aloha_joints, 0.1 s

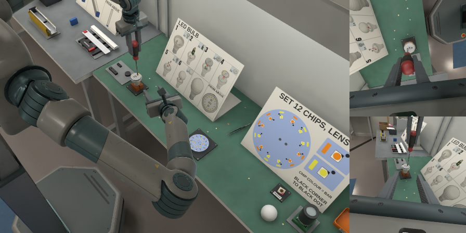R joints 46 72 -76 123 -58 18 -65, 494 -178 229, 31 86 -41, 94 -34 0, 52. L joints 86 23 -91 101 -94 88 -18, 583 54 243, 0 1 -100, -99 11 0, 29. Torso joints 791. Base. Camera -62 -924 1277, 41 45 -79, 74 -67 0
[1.504, 0.395, -1.596, 1.756, -1.646, 1.542, -0.318, 0.22, 0.808, 1.254, -1.321, 2.148, -1.007, 0.311, -1.127, 0.40, 0.791, 0.000, 0.000, 0.000]

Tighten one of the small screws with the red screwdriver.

[1.511, 0.395, -1.594, 1.755, -1.640, 1.548, -0.330, 0.00, 0.808, 1.255, -1.321, 2.150, -1.007, 0.310, -1.127, 0.40, 0.792, 0.000, 0.000, 0.000]
